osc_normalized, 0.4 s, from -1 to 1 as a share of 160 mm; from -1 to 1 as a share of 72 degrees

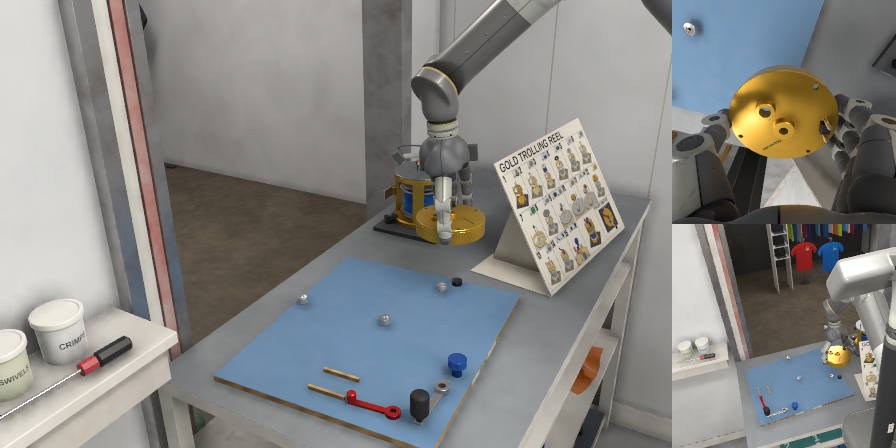R 608 7 969, -10 -3 -99, 32 -95 0, 133, tips 0 -79 176, 30 71 178, 0 77 179, -30 71 178. Base. Camera 105 1147 1522, 52 -75 -41, -83 -55 -4

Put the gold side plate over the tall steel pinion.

[0.228, -0.413, 0.241, 0.003, -0.001, 0.416, -0.56, 0.000, 0.000, 0.000, 0.000, 0.000, 0.000, 0.000, 0.000, 0.000, 0.000, 0.000, 0.000, 0.000, 0.000, 0.000]
